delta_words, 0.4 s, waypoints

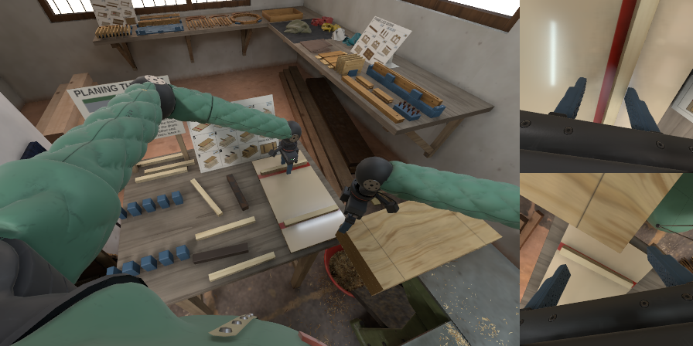R 283 624 355, -3 100 1, -42 0 -91, 110. L 121 752 684, 0 100 0, -32 0 95, 56. Base. Head 16 49. Camera 1580, 0 76 65, 100 0 0

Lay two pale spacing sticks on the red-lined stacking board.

R right 110 up 20 near 60 tipnear 1 cw 20 L up 40 near 10 ccw 1 B500500500 E499499
